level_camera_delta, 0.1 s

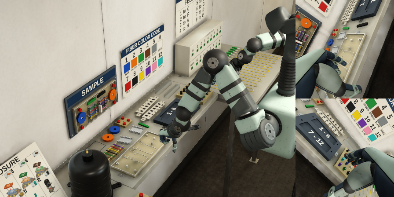R 348 1017 1787, 0 100 -1, -83 0 55, 81, tips 13 -10 103, 18 89 104, 3 90 105, -11 90 102. L 68 1088 1398, 0 100 -1, 56 -1 -83, 35, tips 13 -6 105, 13 -72 105, 5 -36 62, -8 -34 56. Base. Camera 1194, -1 52 85, 100 2 0

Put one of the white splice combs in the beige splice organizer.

R500500499500500500500 L500500499500500500501t500500500i500500500m500500499r500500500 B547497506
